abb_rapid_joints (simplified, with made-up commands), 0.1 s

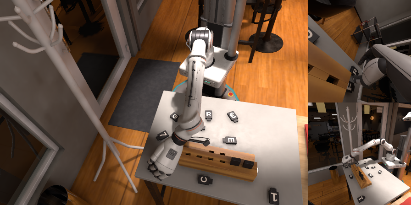R joints -23 47 57 -57 54 10, 857 193 902, 11 -46 -88, 98 19 2, 29, tips 21 31 177, 22 101 178, 8 62 106, -15 57 94, -30 55 85. Torso joints 408. Base. Camera 1116 496 1900, -44 -42 -79, -56 82 -13
MoveAbsJ [-22.6,47.4,57.4,-57.3,54.4,10.1], v10, fine, tool0;
g_MoveTo 29.0;
Set_thumb [21.2,31.4,177.0];
Set_index [22.1,101.3,177.8];
Set_middle [8.4,62.0,105.6];
Set_ring [-14.5,56.8,93.7];
Set_little [-30.0,55.5,84.5];
Set_torso [407.6];
Set_base [0.0,0.0,0.0];

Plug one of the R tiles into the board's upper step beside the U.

MoveAbsJ [-22.5,47.9,57.7,-57.3,53.2,7.8], v80, fine, tool0;
Set_thumb [21.3,31.4,177.0];
Set_index [21.7,101.4,177.7];
Set_middle [8.8,61.7,104.9];
Set_ring [-14.7,56.9,93.8];
Set_little [-29.8,55.4,83.7];
